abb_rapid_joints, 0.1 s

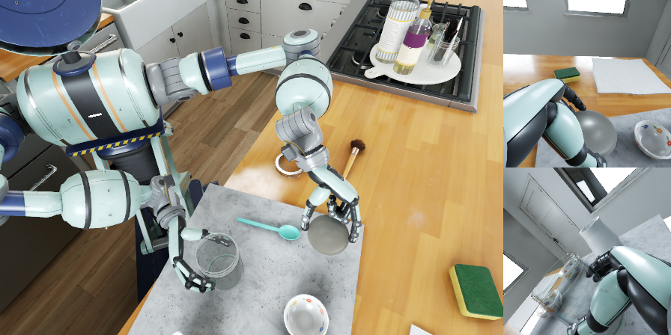R joints 104 -8 -118 102 -163 82 22, 542 213 974, 55 80 -24, 82 -57 0, 77, tips 15 2 125, 21 93 126, 4 94 125, -12 92 122. L joints -40 100 49 113 61 -63 108, 569 446 1025, 48 -34 -81, -55 -84 3, 53, tips 15 0 124, 15 -93 126, 7 -45 64, -10 -42 58. Torso joints 315. Camera 770 257 1550, -61 13 -78, 28 96 -6
T_ROB_R: MoveAbsJ [104.3,-7.9,-117.9,102.5,-163.5,82.0,22.0], vmax, fine, tool0;
T_ROB_R: g_MoveTo 77.1;
T_ROB_R: Set_thumb [15.3,1.6,124.8];
T_ROB_R: Set_index [21.4,93.2,125.7];
T_ROB_R: Set_middle [4.2,94.2,125.3];
T_ROB_R: Set_ring [-12.3,92.2,121.8];
T_ROB_L: MoveAbsJ [-40.2,99.8,48.6,113.3,60.6,-63.4,108.5], vmax, fine, tool0;
T_ROB_L: g_MoveTo 53.5;
T_ROB_L: Set_thumb [15.0,-0.4,124.3];
T_ROB_L: Set_index [14.8,-93.1,125.5];
T_ROB_L: Set_middle [6.7,-44.7,64.4];
T_ROB_L: Set_ring [-9.8,-42.3,57.8];
Set_torso [314.6];

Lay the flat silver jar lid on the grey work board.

T_ROB_R: MoveAbsJ [104.3,-7.9,-118.0,102.5,-163.6,82.0,22.1], vmax, fine, tool0;
T_ROB_R: g_MoveTo 62.0;
T_ROB_R: Set_thumb [16.3,35.4,121.7];
T_ROB_R: Set_index [20.0,76.4,126.8];
T_ROB_R: Set_middle [3.8,84.6,125.3];
T_ROB_R: Set_ring [-12.7,86.6,121.4];
T_ROB_L: MoveAbsJ [-44.8,102.2,44.8,115.1,51.8,-64.8,121.9], vmax, fine, tool0;
T_ROB_L: g_MoveTo 38.5;
T_ROB_L: Set_thumb [15.7,-8.0,125.5];
T_ROB_L: Set_index [15.2,-85.2,126.3];
T_ROB_L: Set_middle [6.7,-44.8,64.5];
T_ROB_L: Set_ring [-9.7,-41.5,58.5];
